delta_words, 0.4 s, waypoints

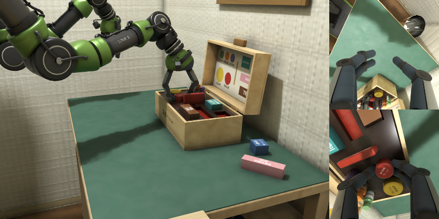R 50 299 962, 3 100 0, -100 3 0, 32, tips 0 -25 145, 12 23 146, -12 24 147. L -206 206 1198, 0 100 0, 58 0 82, 36, tips 0 27 145, 12 -26 146, -12 -26 146. Base. Camera 397, 0 34 94, 100 0 0

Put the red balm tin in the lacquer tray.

R right 0 open 4t500497500i500502500m500503500 L open 1t500500500i500500500m500500500 B500500500
